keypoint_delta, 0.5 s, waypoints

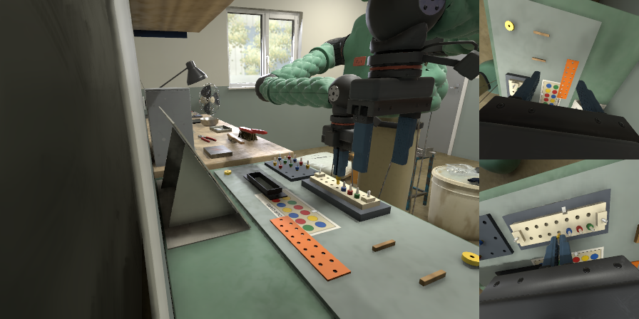R 266 240 637, 0 100 0, 36 0 -93, 5. L 216 121 365, 0 100 0, -93 0 -35, 72. Base. Camera 1193, -1 30 95, 100 3 0

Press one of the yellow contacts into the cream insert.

R500507501501500494498500503 L500500500 B500500500
